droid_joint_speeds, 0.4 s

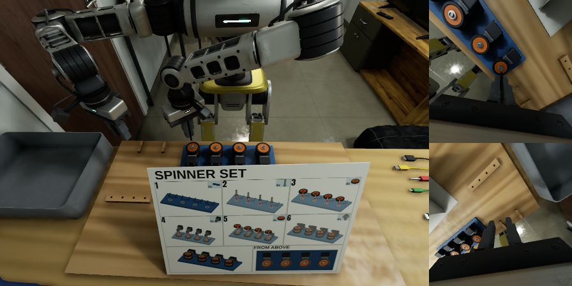R joints 85 78 -81 122 92 -93 69, 354 -320 192, 0 2 -100, -43 -90 -2, 24. L joints 103 -15 -108 90 -77 69 -43, 297 -145 134, 1 -1 -100, 59 -81 1, 4. Torso joints 409. Base. Camera 701 -24 593, -62 -6 -78, -5 100 -4

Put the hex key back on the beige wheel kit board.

[-0.01, -0.15, 0.10, -0.33, 0.36, 0.10, -0.22, 0.79, -0.19, 0.68, 0.06, 0.29, 0.09, -0.49, 0.82, 1.00, 0.000, 0.000, 0.000, 0.000]
